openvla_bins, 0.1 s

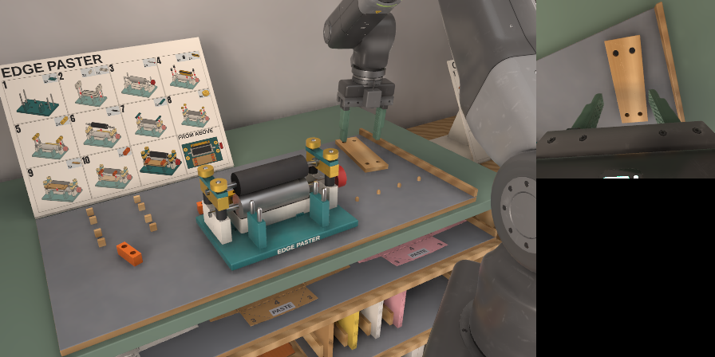R 205 -98 1074, -3 89 46, 98 -7 20, 68. Base. Camera 1319, -4 -88 -48

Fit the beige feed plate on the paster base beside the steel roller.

129 129 130 129 126 127 157 128 128 128
